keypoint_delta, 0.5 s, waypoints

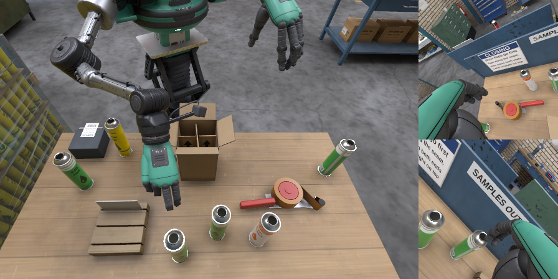R -81 489 231, -4 100 -1, 24 0 -97, 68, tips 15 5 125, 24 88 126, 7 89 125, -10 40 66, -21 39 59. L 148 263 476, 0 100 0, -54 0 84, 96, tips 15 12 123, 21 -106 124, 4 -106 125, -13 -107 122, -28 -104 102. Base. Camera 784, 2 78 62, 100 -3 0

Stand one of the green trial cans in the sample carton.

R491542437505499497513500509t500500500i500500500m500500500r500500500l500500500 L500500500
